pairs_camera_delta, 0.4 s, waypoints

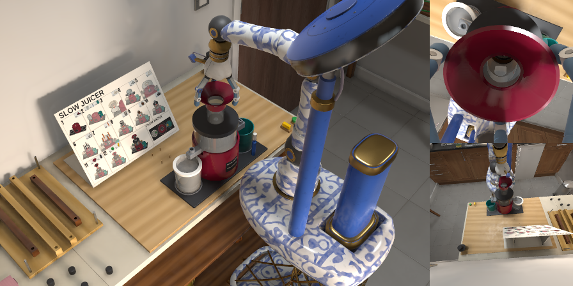R 3 -157 1657, -6 71 70, 82 -36 44, 123, tips 0 -73 146, 59 32 147, -59 32 146. Base. Camera 1433, 0 -70 -72

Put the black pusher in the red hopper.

position x=-1 y=+0 z=+0 rotation rx=+0.1 ry=+0.3 rz=-0.3 grip=+16 thumb thumb_x=+0 thumb_y=-4 thumb_z=+0 index index_x=+8 index_y=+6 index_z=+0 middle middle_x=-8 middle_y=+6 middle_z=+0
